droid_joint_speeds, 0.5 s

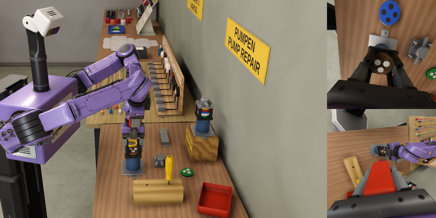R joints 129 39 73 86 2 -104 60, 469 -86 345, -20 52 -83, -28 78 56, 46. L joints 125 33 58 119 -46 -79 25, 406 89 98, 0 0 -100, 94 33 0, 57. Torso joints 727. Base. Camera 814 -1216 938, -19 88 -43, 97 23 4

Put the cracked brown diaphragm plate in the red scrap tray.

[0.00, 0.00, 0.00, 0.00, 0.00, 0.00, 0.00, 0.62, 0.15, 0.02, 0.05, -0.02, 0.22, -0.13, -0.03, 0.45, 0.000, 0.000, 0.000, 0.000]
